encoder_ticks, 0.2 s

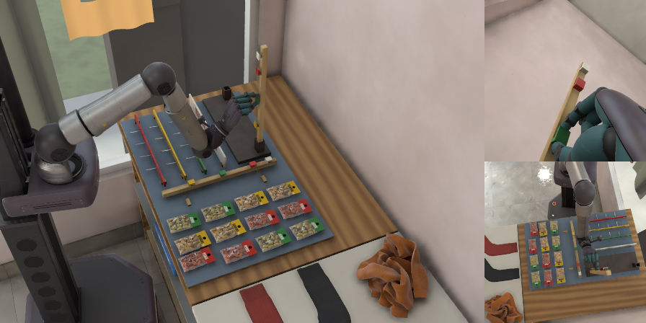R joints -14 68 1 91 -2 -108 -1, 688 182 267, 96 27 2, -2 0 100, 5, tips 16 36 123, 15 67 126, 6 45 62, -10 43 56, -22 42 51. Torso joints 732. Base. Camera 360 -1272 1501, 14 69 -72, 98 -18 1
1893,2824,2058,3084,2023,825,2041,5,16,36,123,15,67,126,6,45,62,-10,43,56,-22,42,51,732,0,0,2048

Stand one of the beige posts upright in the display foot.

1893,2866,2057,3059,2022,814,2041,0,16,45,121,18,47,120,6,45,62,-11,42,56,-22,41,51,732,0,0,2048
